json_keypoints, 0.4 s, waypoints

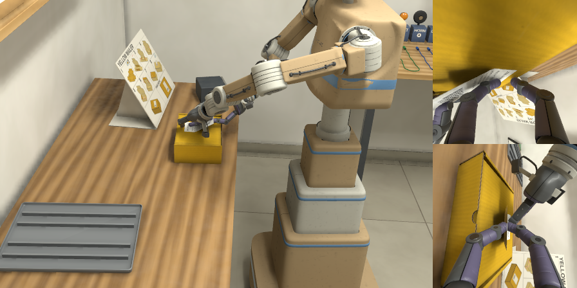R 451 -2 107, 80 46 -40, 45 -2 89, 0, tips 0 -2 144, 0 8 145. L 542 6 90, 41 -63 -67, 89 42 14, 16, tips 0 18 146, 0 -15 146. Base. Camera 548 1854 1048, -5 -87 -49, -100 4 3
{"right": {"points": [355.2, -57.5, 154.1, 446.2, -2.2, 97.7, 455.2, -2.5, 115.5], "thumb": [0.0, -2.1, 144.5], "index": [0.0, 8.3, 145.3]}, "left": {"points": [493.4, 81.5, 170.1, 558.3, 14.0, 92.8, 525.7, -1.4, 87.5], "thumb": [0.0, 18.3, 146.2], "index": [0.0, -14.8, 145.5]}, "base": [0.0, 0.0, 0.000]}

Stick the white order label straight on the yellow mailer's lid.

{"right": {"points": [356.4, -57.6, 157.8, 443.1, -2.0, 93.4, 460.3, -2.7, 127.3], "thumb": [0.0, -21.2, 145.0], "index": [0.0, 23.7, 145.6]}, "left": {"points": [493.6, 82.0, 161.7, 563.2, 18.5, 83.9, 521.7, -1.3, 76.8], "thumb": [0.0, 18.0, 146.3], "index": [0.0, -24.9, 149.5]}, "base": [0.1, 0.0, 0.000]}
